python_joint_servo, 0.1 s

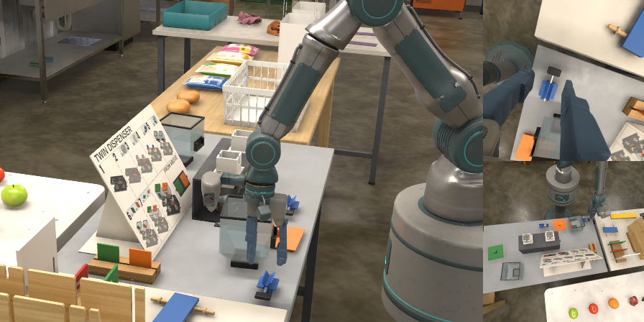R joints -33 35 119 14 24 98, 420 280 111, -2 11 -99, 98 21 0, 50. Torso joints 203. Base. Camera -29 1536 888, 34 -86 -38, -92 -38 4
arm.servo_j([-0.569, 0.613, 2.075, 0.253, 0.421, 1.702])
arm.gripper.move(0.050)
torso.move(0.203)
base.move(0.000, 0.000, 0.000)

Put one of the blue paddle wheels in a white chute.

arm.servo_j([-0.588, 0.696, 2.075, 0.359, 0.332, 1.666])
